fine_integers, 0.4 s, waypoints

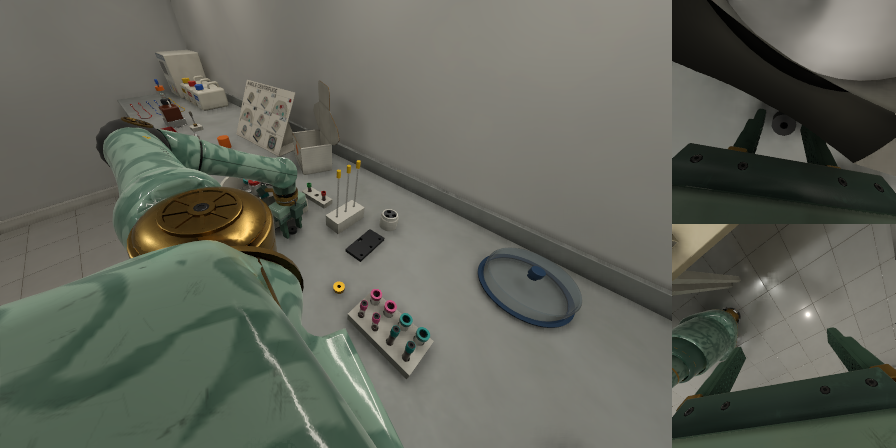R 198 -677 197, 0 0 -100, 0 -100 0, 110. L 215 610 15, 0 0 -100, 88 48 0, 48. Base. Head 65 43. Camera 121 75 528, 31 66 -68, 91 -42 0
19849,-67716,19654,31404,12,-37,11000,21515,61007,1521,16056,26992,45,4794,0,0,0,11324,7508

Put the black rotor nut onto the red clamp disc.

19918,-67711,19665,31400,0,3,11000,21490,61007,1539,16067,26985,68,3032,33,-44,8,11317,7506
